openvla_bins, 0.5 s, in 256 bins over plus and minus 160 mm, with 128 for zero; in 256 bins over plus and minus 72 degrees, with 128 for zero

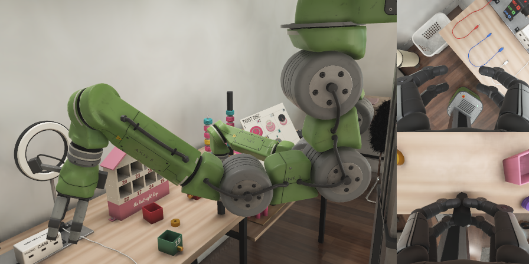R 85 246 1271, 4 96 29, 60 -26 75, 3, tips 19 -11 131, 18 8 131, -18 8 131, -18 -8 131. L -256 191 669, -30 93 22, -18 -28 94, 52, tips 18 34 133, 18 -33 133, -18 -34 133, -18 34 133. Base. Camera 674, -4 -96 -29

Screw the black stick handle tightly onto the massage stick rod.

123 63 142 128 133 130 0 128 128 128 128 128 128 128 128 128 128 128 128 128 128 128 128 128 128 105 128 128 128 128 128 128 128 128 128 128 128 128 128 128 128
